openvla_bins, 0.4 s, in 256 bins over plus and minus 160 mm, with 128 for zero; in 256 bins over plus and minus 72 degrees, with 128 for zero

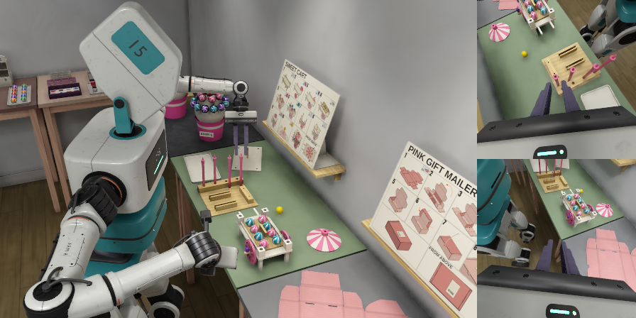R -56 275 1171, 9 32 94, 99 8 -12, 20. L 10 -27 1782, 1 100 2, -100 1 -3, 26. Base. Camera 1054, 1 -85 -52

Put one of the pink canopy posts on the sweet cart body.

128 128 128 128 128 128 40 129 157 128 128 128 128 52 128 128 128
